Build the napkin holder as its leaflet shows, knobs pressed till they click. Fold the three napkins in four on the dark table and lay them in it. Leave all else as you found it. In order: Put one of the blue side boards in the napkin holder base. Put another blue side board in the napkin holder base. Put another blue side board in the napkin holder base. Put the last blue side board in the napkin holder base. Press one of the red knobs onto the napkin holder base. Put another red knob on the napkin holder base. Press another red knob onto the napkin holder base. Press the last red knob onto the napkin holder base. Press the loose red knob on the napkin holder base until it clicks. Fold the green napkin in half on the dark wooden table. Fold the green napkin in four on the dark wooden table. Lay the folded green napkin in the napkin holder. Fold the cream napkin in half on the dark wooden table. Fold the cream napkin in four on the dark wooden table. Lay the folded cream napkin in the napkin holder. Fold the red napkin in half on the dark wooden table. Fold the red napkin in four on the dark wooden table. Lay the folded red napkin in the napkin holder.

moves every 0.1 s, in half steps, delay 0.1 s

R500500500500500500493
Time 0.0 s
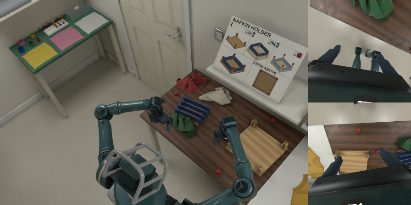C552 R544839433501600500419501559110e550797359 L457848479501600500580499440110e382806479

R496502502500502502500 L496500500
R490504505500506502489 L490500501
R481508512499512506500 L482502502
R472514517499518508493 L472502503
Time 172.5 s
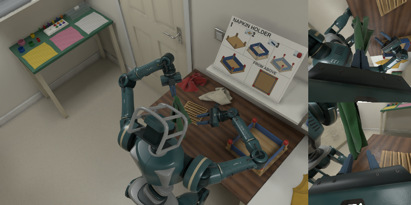C552 R510860492406531511512500599041e580843414 L481808500507591459599499515002e414800529

R478506504500486500500
R478508500500494500500
R478508500
R478508500
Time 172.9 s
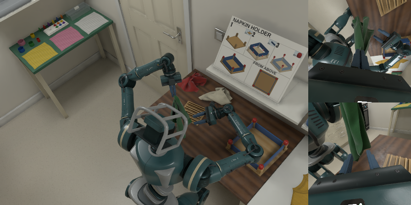C552 R504862493405531498497500600041e577843421 L481808500507591458599499515002e414799529

R478508500
R480506500
R484504500
R486504499
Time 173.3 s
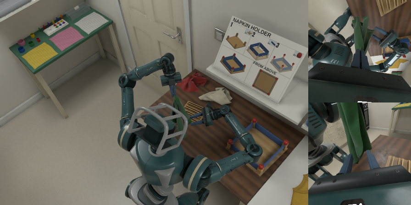C552 R500863493405531498497500600041e577844422 L481808500507591458599499515002e414799529

R492504499
R496502500
hold
hold
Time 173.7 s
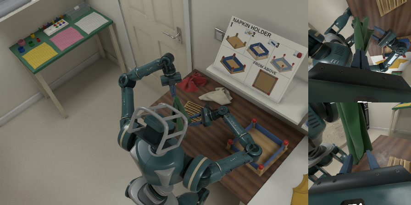C552 R498864493405531498498500600041e576845423 L481808500507591458599499515002e414799529

hold
R500500500500500500491
hold
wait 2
R500500500500500500492
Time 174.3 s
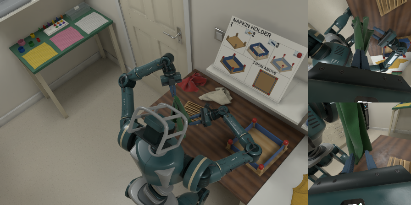C552 R498864493405531498498500600032e576845423 L481808500507591458599499515002e414799529

hold
hold
hold
R500500500500500500492
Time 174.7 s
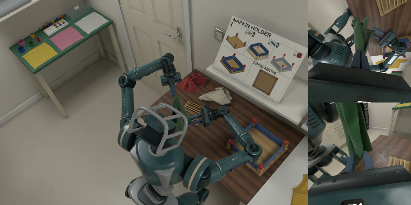C552 R498864493405531498498500600024e576845423 L481808500507591458599499515002e414799529

hold
hold
hold
R500500500500500500493
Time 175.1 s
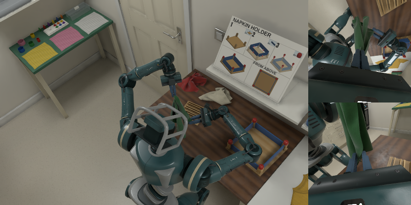C552 R498864493405531498498500600016e576845423 L481808500507591458599499515002e414799529

hold
hold
hold
R500500500500500500495
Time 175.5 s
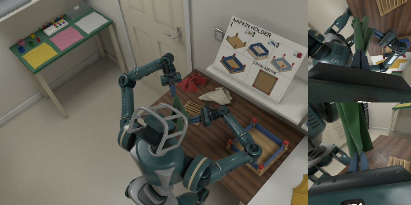C552 R498864493405531498498500600007e576845423 L481808500507591458599499515002e414799529

hold
hold
hold
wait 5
R502498498500500498500 L500500500498498502500
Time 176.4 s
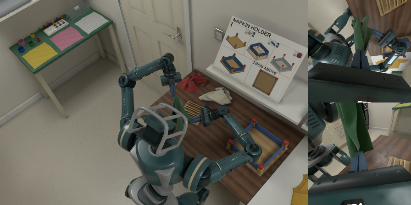C552 R498864493405531498498500600002e576845423 L481808500507591458599499515002e414799529

R504498498500502498500 L500500500498494502500
R506496495500504496500 L500502500498490502500
R507494493499504494500 L500504500496486502500
R511492491499506490500 L500506500494480503500
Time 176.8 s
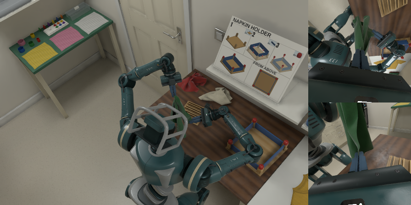C552 R499863492406533500499500600002e577844422 L481809500508590458598501520002e414800529

R515492488497508488500 L500506502494476503500
R517490486497508488500 L500506500494474503500
R517488486499510486500 L500508500492470505500
R519488486499510486500 L500508502492468505500
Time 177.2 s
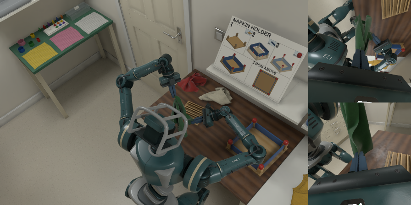C552 R502862490409541504505501600002e580839417 L481810500514588455593505538002e410801529

R519488486497510486500 L500508502492468505500
R519488486497510486500 L502508502492470505500
R519488486498510484500e509462473 L500508502492470505500e476500496
R521488486498510484500 L500506502492468505500e473498495
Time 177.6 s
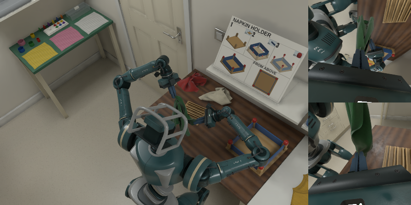C552 R506859487414550510513502599002e582833412 L481812501521586454581511557002e405802529

R519486486497510486500 L500506500492468505500
R519488486497510486500 L502508502492468505500
R521488486499510486500 L500508502492468505500
R521488484499510486500 L500508502492470505500
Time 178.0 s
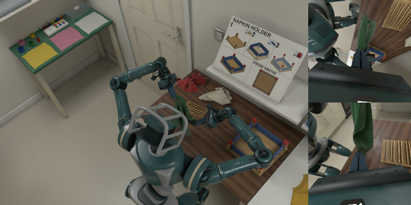C552 R510857484421560516521502598002e583826406 L482814501528585455565518574002e400802529

R519486484497512486500 L500508502492470505500
R519486486496510484500 L500508502490470505500
R519484488496510484500 L500508502490470505500
R517482486497510486500 L500508502489470507500
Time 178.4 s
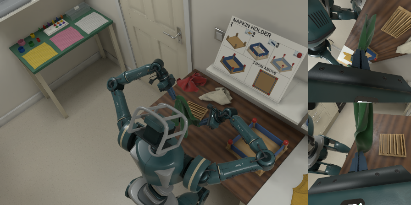C552 R514854480430568521529501596002e584821400 L482815501535583457546525585002e396804528

R515480486497510488500 L502508500487470507500
R513478489497508488500 L502508500487472507500e483498494
R513478489497508486500 L500508500487474507500
R513476489497508486500 L500506500485474508500
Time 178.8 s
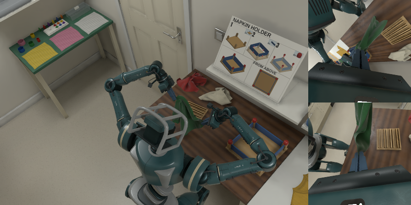C552 R517849478438575524536500593002e583816397 L482817501540581457525535590002e392804527

R513474489497508488500e493470489 L500508498483474510500
R513474489497508488500 L502508498483472510500
R511474489497510488500 L502506498483474508500
R511474489497510486500 L502506500483474508500
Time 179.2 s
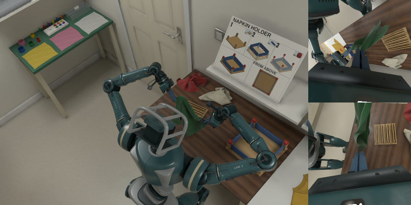C552 R520845476446580525541498591002e582810394 L482819501543579456507546589002e390805526

R513474491497508486500 L500508500485474510500
R513476489497508488500 L500508500485474508500
R513474489497508488500 L502508500483472508500
R511474489497508488500 L502508498483472510500
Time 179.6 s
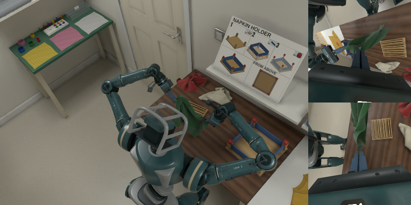C552 R523839473456586527546496588002e581805392 L482820501547576455487556582002e387806526

R511474489495508488500 L500506500485474510500
R513474489495510486500 L500506500485474508500
R513474489497510486500 L502508500483474508500
R513474489497508488500 L502508500483474508500
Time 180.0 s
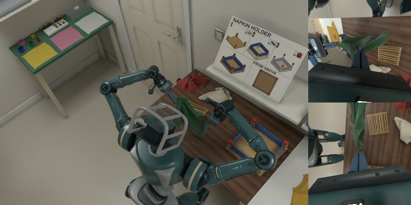C552 R526833470467591527553494585002e579801391 L483822501551573456465565567002e384807525

R513474489497508488500 L502508500483474510500e487498493
R511476491497508488500 L500508500485476510500
R509480491497508490500 L500504500487480507500
R507484493497506492500 L500504500490484505500
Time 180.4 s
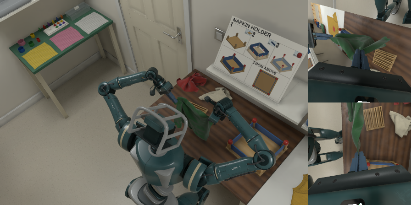C552 R528828468476593527556491582002e577797390 L483823501554572456451569553002e382807524

R505488493497504494500e491484495 L502504500492486503500
R504492496500502496500 L502504500494490503500
R504494498500502496500 L500502500496494502500
hold
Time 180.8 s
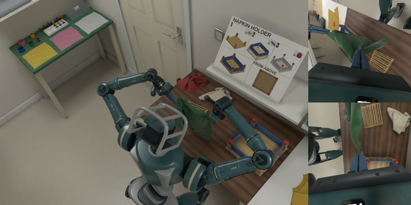C552 R529825467481595526559489580002e575794389 L483824501557571457444571543002e380808523

hold
hold
hold
hold
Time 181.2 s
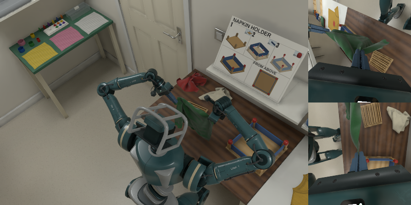C552 R530825467482595526559489580002e575793389 L483824501557571458443571542002e380808523

hold
hold
hold
hold
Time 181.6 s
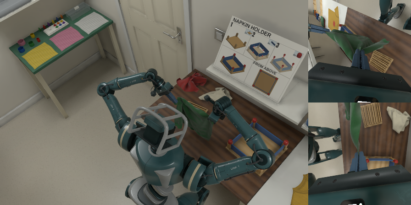C552 R530825467482595526559489580002e575793389 L483824501557571458443571542002e380808523

hold
hold
hold
hold
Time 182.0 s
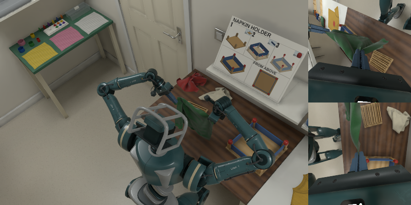C552 R530825467482595526559489580002e575793389 L483824501557571458443571542002e380808523

hold
hold
hold
hold
